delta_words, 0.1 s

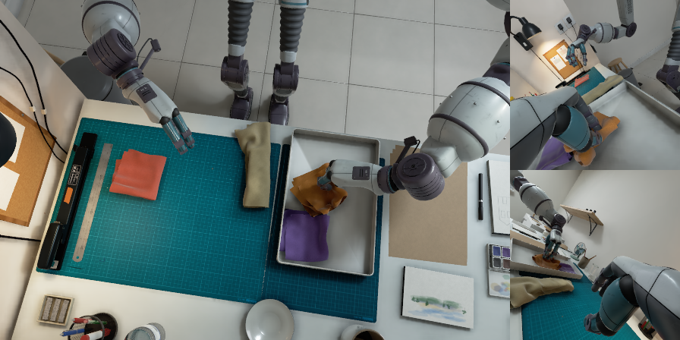R -182 895 358, 30 87 -40, 52 -50 -69, 50, tips 21 23 153, 30 93 155, 6 93 155. L 218 990 268, -19 98 2, 97 19 -14, 0, tips 21 -46 154, 29 -65 155, 6 -64 155. Base. Camera 1038, 1 96 29, 100 -1 0

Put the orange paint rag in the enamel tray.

R right 0 open 1t500500500i500500500m500500500 L right 8 up 5 away 4 tipleft 2t502480493i500515494m501505497 B500500500
